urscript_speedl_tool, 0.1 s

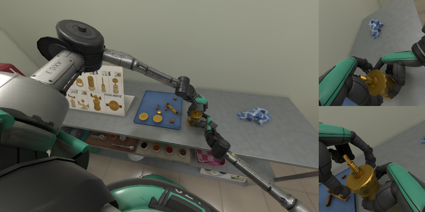R 188 519 348, -59 49 64, 74 0 67, 50, tips 15 13 124, 24 76 125, 6 78 125, -10 43 56, -22 42 51. L 185 461 351, 0 100 0, -93 0 -36, 62, tips 15 -7 125, 24 -86 125, 6 -84 125, -10 -42 57, -21 -41 52. Base. Head 23 46. Camera 561, -2 76 65, 100 2 0

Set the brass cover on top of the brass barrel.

speedl(in_tool([0.000, 0.000, 0.000, 0.00, 0.00, 0.00]), a=5) # right
rq_move(163) # right
set_thumb([0.000, 0.000, 0.000]) # right
set_index([0.000, 0.000, 0.000]) # right
set_middle([0.000, 0.000, 0.000]) # right
set_ring([0.000, 0.000, 0.000]) # right
set_little([0.000, 0.000, 0.000]) # right
speedl(in_tool([-0.007, -0.008, -0.009, 0.07, 0.01, 0.83]), a=5) # left
rq_move(130) # left
set_thumb([0.000, 0.000, 0.000]) # left
set_index([0.000, 0.000, 0.000]) # left
set_middle([0.000, 0.000, 0.000]) # left
set_ring([0.000, 0.000, 0.000]) # left
set_little([0.000, 0.000, 0.000]) # left
set_base([0.000, 0.000, 0.00])
set_head([0.00, 0.00])
